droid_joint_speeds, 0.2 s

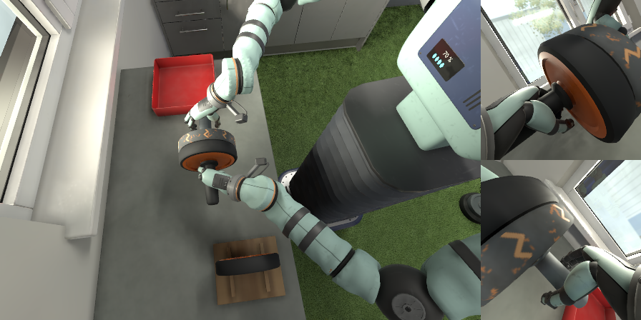R joints 53 43 -60 96 56 -89 95, 536 -162 966, 0 -4 -100, 100 -9 0, 52, tips 13 7 105, 18 71 105, 4 71 105. L joints 50 26 -69 77 -1 -30 100, 562 -29 931, 31 -46 -84, -85 26 -46, 0, tips 16 -29 105, 17 -35 76, 4 -26 65. Torso joints 365. Base. Camera 509 190 1521, -8 -38 -92, -97 23 -1

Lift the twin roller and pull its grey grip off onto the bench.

[-0.07, -0.05, -0.04, -0.08, -0.13, 0.11, -0.03, 0.58, 0.000, 0.037, -0.005, 0.000, -0.029, -0.002, 0.000, -0.017, -0.002, 0.00, 0.00, 0.00, 0.00, 0.00, 0.01, 0.00, 1.00, 0.000, 0.000, 0.000, 0.000, 0.000, 0.000, 0.000, 0.000, 0.000, 0.000, 0.000, 0.000, 0.00]
